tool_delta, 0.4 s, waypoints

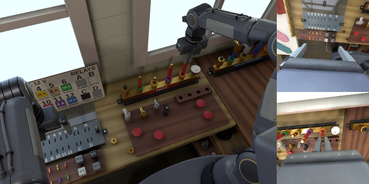R 211 718 608, 0 100 0, 94 0 35, 10. L -252 606 225, 0 100 0, 94 0 35, 110. Base. Camera 884, 1 85 53, 100 -1 0

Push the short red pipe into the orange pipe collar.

R500500508500500500490 L500500500 B500500500
